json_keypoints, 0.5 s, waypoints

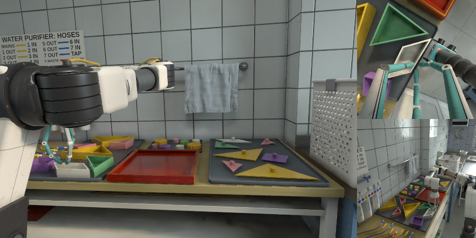R 341 42 74, 0 0 -100, -100 6 0, 15, tips 0 -14 199, 12 7 199, -12 7 199. Base. Camera -361 -464 324, 98 13 -15, 12 -99 -4
{"arm": {"points": [340.4, 41.8, 193.8, 357.9, 40.6, 73.9, 323.4, 42.6, 73.8], "thumb": [0.0, -13.7, 199.3], "index": [11.7, 6.7, 199.0], "middle": [-12.0, 6.9, 199.0]}, "base": [0.0, 0.0, 0.000]}

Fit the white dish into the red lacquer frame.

{"arm": {"points": [339.4, 48.2, 149.8, 359.2, 46.8, 29.9, 320.0, 49.0, 29.8], "thumb": [0.0, -15.7, 199.6], "index": [13.8, 8.0, 199.9], "middle": [-14.0, 8.5, 199.9]}, "base": [0.1, 0.2, 0.000]}
